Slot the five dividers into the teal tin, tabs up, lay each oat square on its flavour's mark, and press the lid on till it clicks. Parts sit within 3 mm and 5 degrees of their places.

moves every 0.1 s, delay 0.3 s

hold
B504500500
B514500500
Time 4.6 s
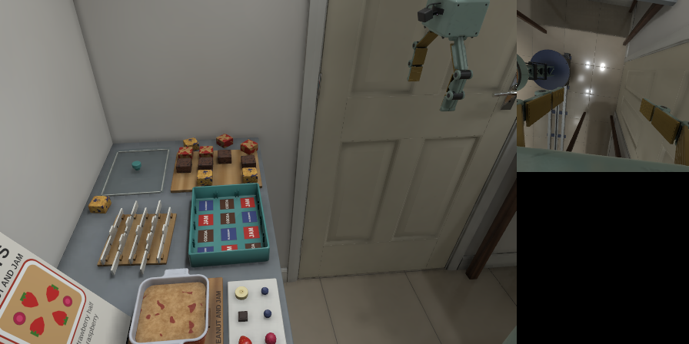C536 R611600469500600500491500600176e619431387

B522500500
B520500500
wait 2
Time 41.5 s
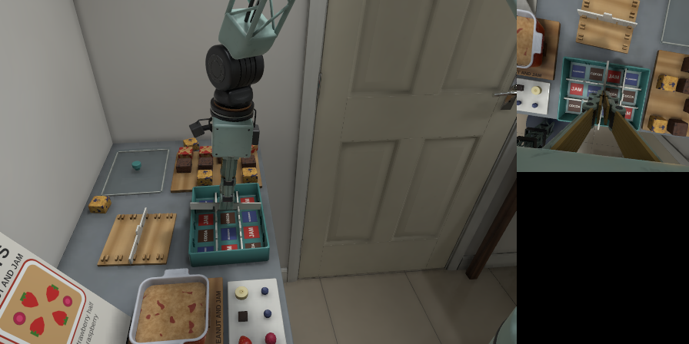C536 R479646417491600499489500599003e537463376

R501513500
R502514501
R504509501501500499500
R503506500501500497500
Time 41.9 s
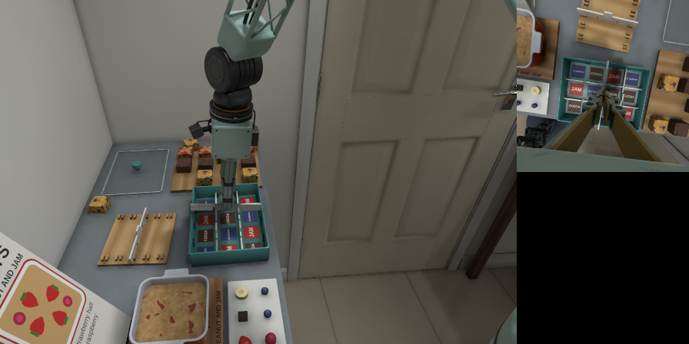C536 R479648417491600499489500599003e536464376

R500507499501500495500
R499511499501500494500
R498514500501501495500
R499515500501500497500
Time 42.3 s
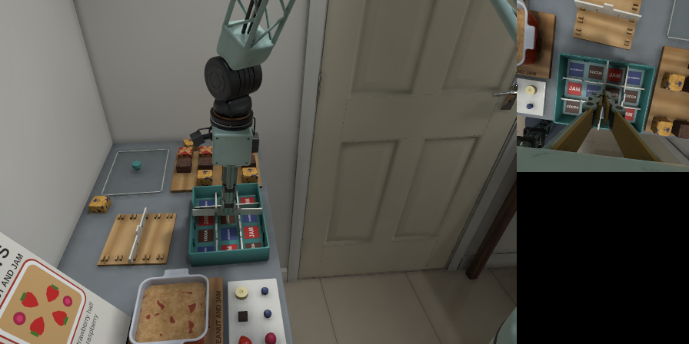C536 R480651417494600499489500599003e534467378

R499515500
R500514500
R500513500
R500508500
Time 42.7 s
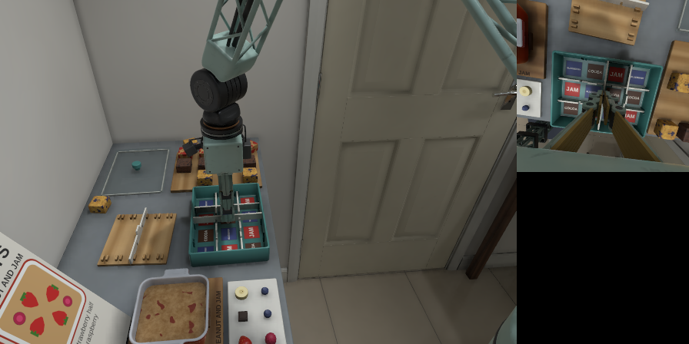C536 R479657417501600500489500599003e528472379

hold
hold
R500501500500500500510
hold
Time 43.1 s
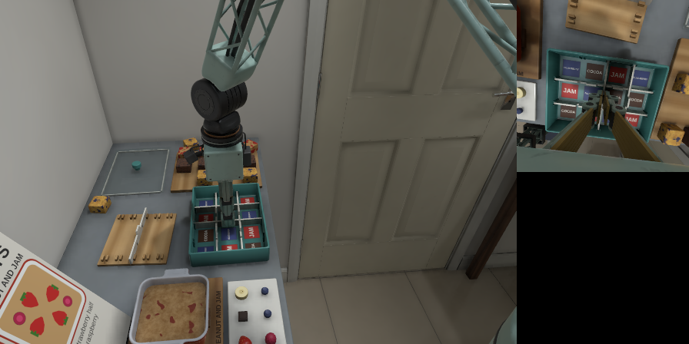C536 R479661417500600500489500599003e526475380

hold
hold
R500498499
R500491499
R499481500
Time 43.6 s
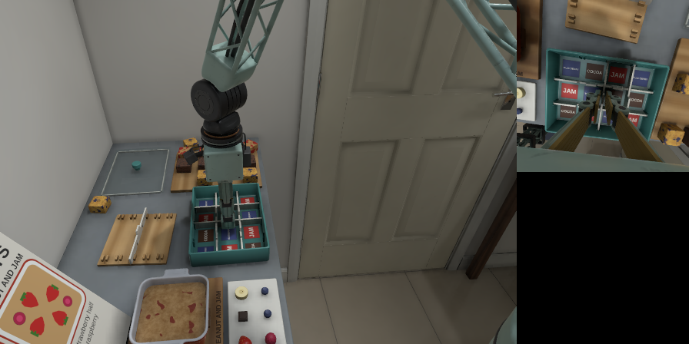C536 R479661417500600500489500599016e526475380

R497471500500497500500
R493466499500493500500
R487473497500487500500
R481485497499483500500
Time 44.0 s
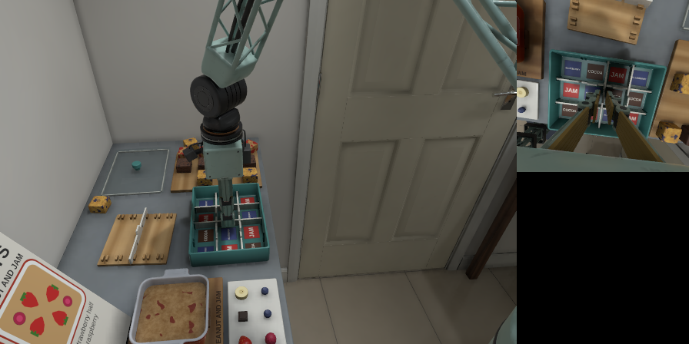C536 R479658417500600500489500599016e527472379

R476495497499480499500
R476498496499480499500
R476500495500480500500
R476502496500481501500
